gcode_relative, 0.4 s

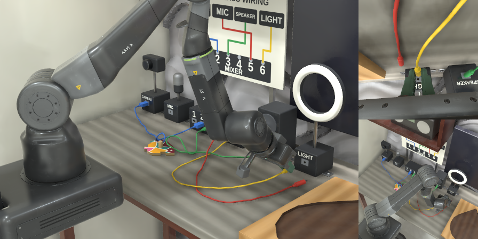R 567 -295 45, 71 1 -70, -2 100 0, 11. Base. Camera -447 -1090 679, 59 72 -36, 76 -65 -3

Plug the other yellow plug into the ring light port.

G91 G1 X14.8 Y-2.2 Z0.5 A0.1 B0.4 C0.2 S0.0
